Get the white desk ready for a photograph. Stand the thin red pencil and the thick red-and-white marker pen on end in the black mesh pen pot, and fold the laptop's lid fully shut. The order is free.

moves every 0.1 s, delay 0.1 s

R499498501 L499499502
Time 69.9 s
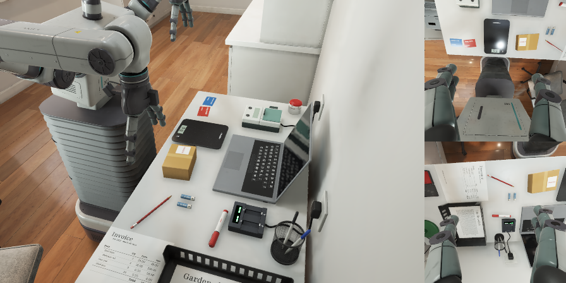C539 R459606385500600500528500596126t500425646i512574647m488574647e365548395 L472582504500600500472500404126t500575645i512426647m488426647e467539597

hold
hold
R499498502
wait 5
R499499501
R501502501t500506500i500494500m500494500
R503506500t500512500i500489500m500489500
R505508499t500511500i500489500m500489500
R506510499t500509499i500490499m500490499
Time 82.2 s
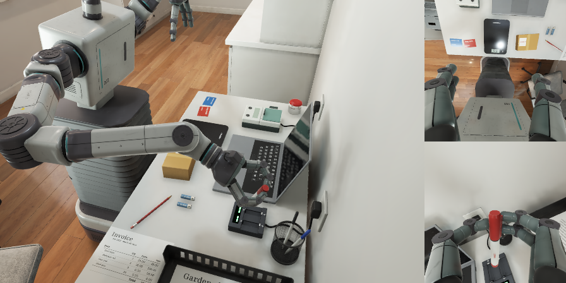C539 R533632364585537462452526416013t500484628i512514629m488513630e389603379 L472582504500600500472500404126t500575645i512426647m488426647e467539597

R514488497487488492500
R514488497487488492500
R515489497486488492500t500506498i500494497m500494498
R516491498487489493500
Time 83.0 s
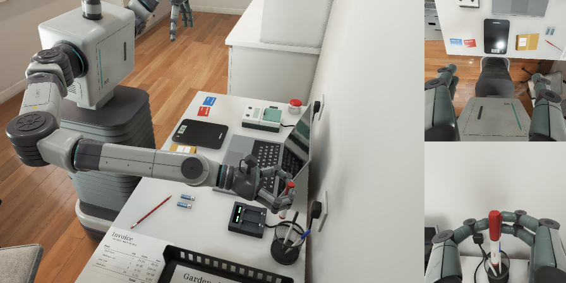C539 R548626361598509483483501401013t500484628i512514629m488513630e397603381 L472582504500600500472500404126t500575645i512426647m488426647e467539597

R511506500
hold
R500500501
hold
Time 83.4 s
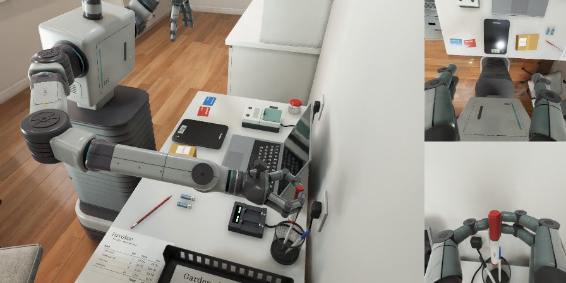C539 R553628360598508484484500401013t500484628i512514629m488513630e403602383 L472582504500600500472500404126t500575645i512426647m488426647e467539597

R499498502
R500499502499500500500
R499501503498500500500
R499506503497500500500
R498516502496500501500
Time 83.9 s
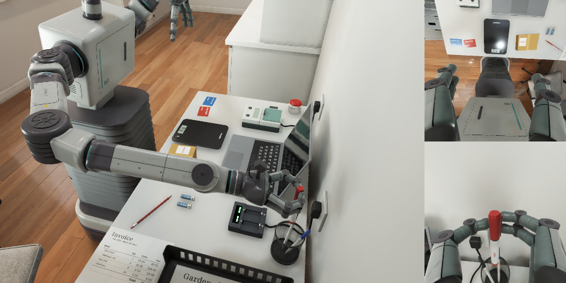C539 R553629360598508484484499401013t500484628i512514629m488513630e403603383 L472582504500600500472500404126t500575645i512426647m488426647e467539597

R497525502496500501500
R496533502497500500500
R495538501
R495540500
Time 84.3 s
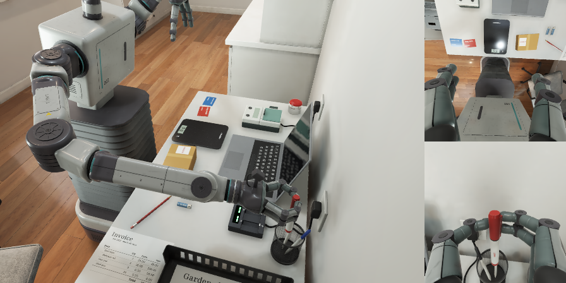C539 R552639361598508484484494401013t500484628i512514629m488513630e403612384 L472582504500600500472500404126t500575645i512426647m488426647e467539597

R495540500
R495537501
R495533500
R497525501
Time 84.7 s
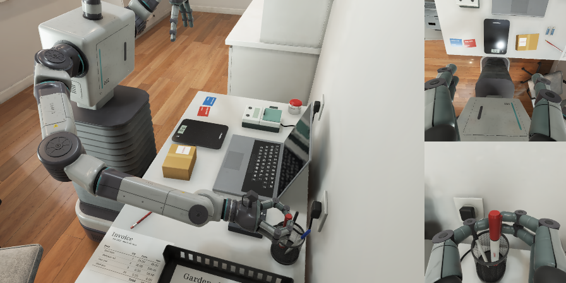C539 R550657360598507483484494401013t500484628i512514629m488513630e403623387 L472582504500600500472500404126t500575645i512426647m488426647e467539597

R498516501
R498509502
R498503501t500504498i500496498m500496498
Rt500502499i500499499m500498499
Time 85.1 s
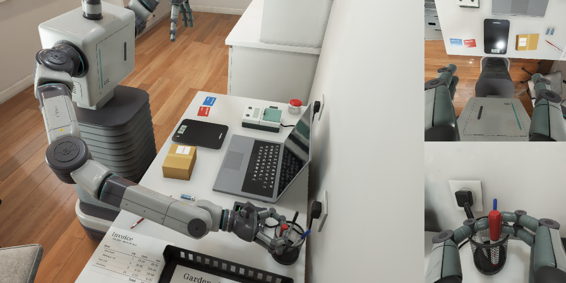C539 R550666359598507484484494401013t500484628i512514629m488513630e405628390 L472582504500600500472500404126t500575645i512426647m488426647e467539597

R499499502t500499500i500501500m500501500
Rt500499500i500501500
Rt500498500i500502500m500502500
Rt500498500i500502500m500502500
Rt500494500i500506500m500508500
